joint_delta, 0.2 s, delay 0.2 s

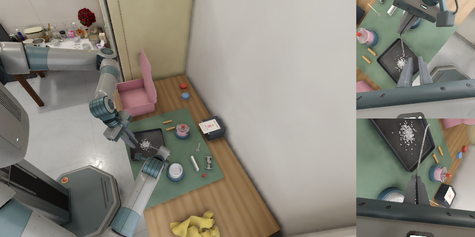R joints 33 40 -44 106 -121 62 -85, 634 -150 108, 37 52 -77, 66 43 61, 3. L joints 73 11 -87 118 55 -92 60, 498 -95 206, 29 -19 -94, -69 -72 -7, 15. Torso joints 823. Base. Camera 488 -554 989, 27 54 -80, 92 -38 6

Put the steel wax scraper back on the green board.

R582467417459451576393497 B500500500
